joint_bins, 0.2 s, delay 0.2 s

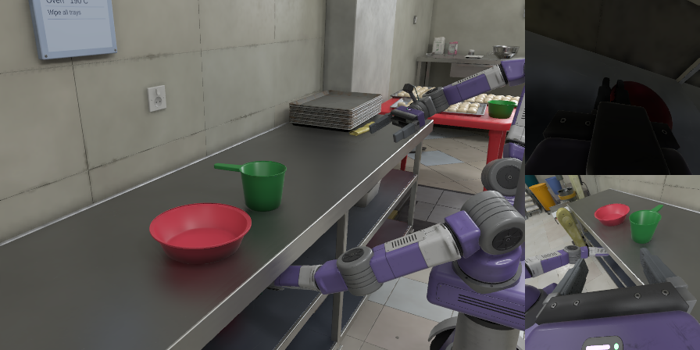R joints -14 -14 -19 132 59 47 69, 371 -100 551, 48 81 -35, 87 -49 4, 94. L joints 38 104 65 43 -46 -23 -46, 780 267 131, 98 6 -18, 8 -99 10, 12. Torso joints 25. Camera 5 1232 895, 49 -80 -34, -86 -52 -1

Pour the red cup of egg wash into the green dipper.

128 128 128 128 128 128 128 255 140 122 122 154 145 117 112 0 128
